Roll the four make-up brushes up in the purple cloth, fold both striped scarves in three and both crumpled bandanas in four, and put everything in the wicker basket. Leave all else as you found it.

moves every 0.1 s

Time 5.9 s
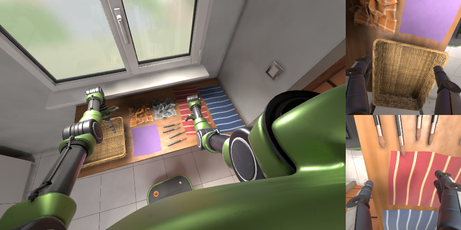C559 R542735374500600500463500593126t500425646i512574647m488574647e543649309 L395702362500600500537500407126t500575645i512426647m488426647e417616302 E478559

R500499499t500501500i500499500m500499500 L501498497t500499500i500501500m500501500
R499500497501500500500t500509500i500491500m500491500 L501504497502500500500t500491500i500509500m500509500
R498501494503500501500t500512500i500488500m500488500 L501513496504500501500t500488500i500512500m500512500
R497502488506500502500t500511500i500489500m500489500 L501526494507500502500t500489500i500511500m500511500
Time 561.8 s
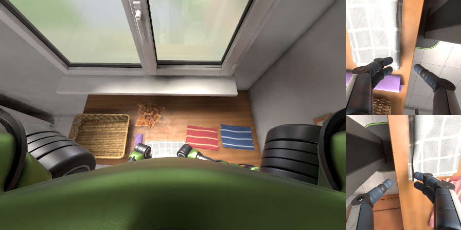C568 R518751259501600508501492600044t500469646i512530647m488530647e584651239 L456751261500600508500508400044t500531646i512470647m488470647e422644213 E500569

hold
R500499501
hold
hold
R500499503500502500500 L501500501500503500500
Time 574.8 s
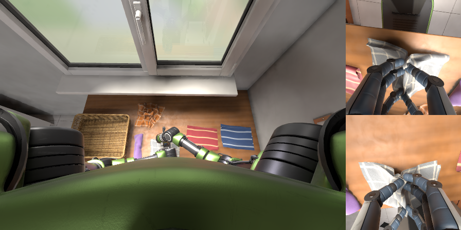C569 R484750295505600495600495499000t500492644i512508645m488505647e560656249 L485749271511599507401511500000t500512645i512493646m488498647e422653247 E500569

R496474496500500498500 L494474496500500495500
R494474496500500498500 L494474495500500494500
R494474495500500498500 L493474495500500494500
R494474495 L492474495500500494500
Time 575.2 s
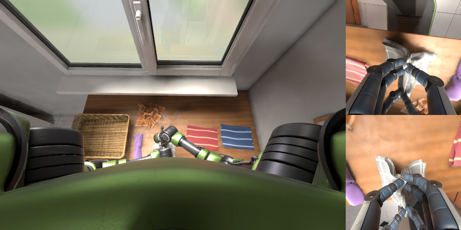C568 R482740294508600495600492499000t500492644i512508645m488505647e562656248 L482739270518598506402518500000t500512645i512493646m488498647e414651245 E500569

R494474495500500498500 L492474495500500495500
R493474495 L492475495500500495500
R492475495 L491475495500500496500
R492476495500500499500 L491476495500500496500
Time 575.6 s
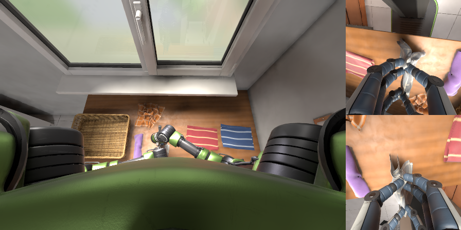C568 R480731292509599495600491499000t500492644i512508645m488505647e563656248 L480730268524597506403524500000t500512645i512493646m488498647e406647242 E500569

R492478496 L491478495500500496500
R493481496500500499500 L492482495
R495486497 L494487496500500498500
R497492498 L497492498
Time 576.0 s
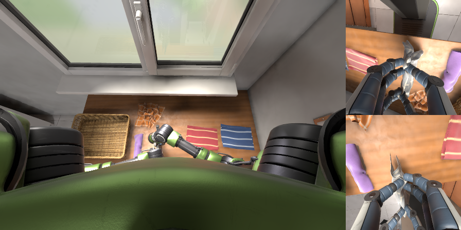C568 R478725291511599495599489499000t500492644i512508645m488505647e562656249 L477724267527596506404527500000t500512645i512493646m488498647e400644240 E500569

hold
hold
hold
hold
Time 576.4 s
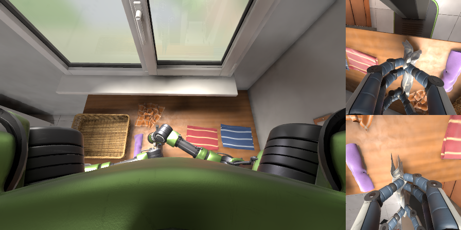C568 R477724291511599495599489499000t500492644i512508645m488505647e562656249 L477724267527596506404527500000t500512645i512493646m488498647e399643240 E500569

hold
hold
hold
hold
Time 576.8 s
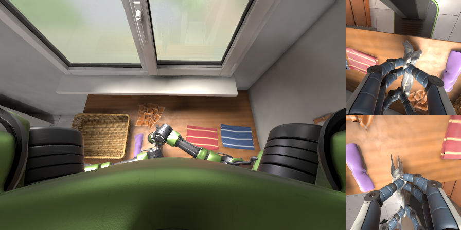C568 R477724291511599495599489499000t500492644i512508645m488505647e562656249 L477724267527596506404527500000t500512645i512493646m488498647e399643240 E500569

hold
hold
hold
hold
hold
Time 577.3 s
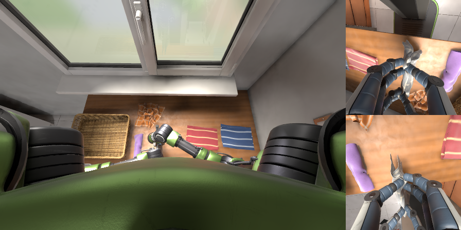C568 R477724291511599495599489499000t500492644i512508645m488505647e562656249 L477724267527596506404527500000t500512645i512493646m488498647e399643240 E500569

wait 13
R498499500 L497500499
R494500500 L493500500
R488500501500500499500 L488500500501500501500
R483500501 L484500500
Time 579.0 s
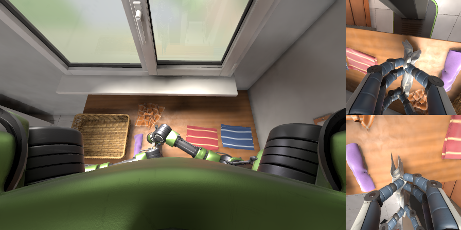C568 R475725291511599495599489499000t500492644i512508645m488505647e560656250 L475724267527596507404527501000t500512645i512493646m488498647e398642239 E500569

R480501501 L480501500500500502500
R478501501500500499500 L478502500500500502500
R477502500 L478502500500500502500
R477502500 L478503500500500502500
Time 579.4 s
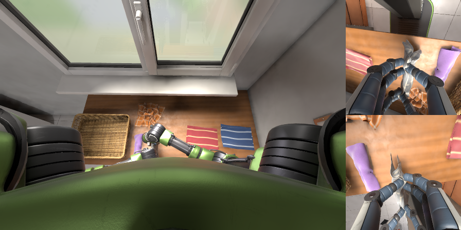C568 R468725291512599495599488500000t500492644i512508645m488505647e554656254 L468725267525597507403525501000t500512645i512493646m488498647e395639234 E500569

R479504500 L480504500500500502500
R481504500 L481504499
R485504500500500501500 L485504499
R489503500 L488503499500500501500
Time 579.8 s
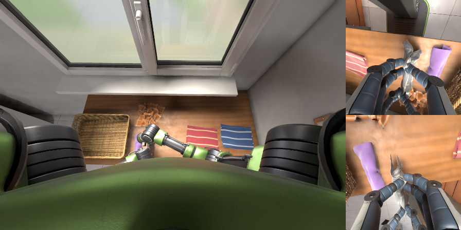C568 R461727291512599495599488500000t500492644i512508645m488505647e548656257 L461726268523597507403523501000t500512645i512493646m488498647e394637227 E500569

R494502500
L498501500
hold
hold
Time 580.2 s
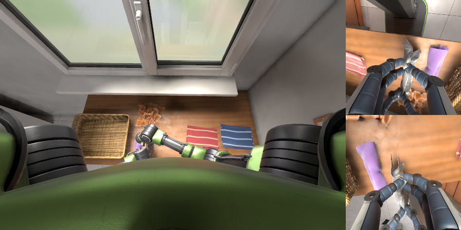C568 R459727292512599495599488499000t500492644i512508645m488505647e547656257 L459727268523597507403523501000t500512645i512493646m488498647e394636225 E500569

hold
hold
hold
hold
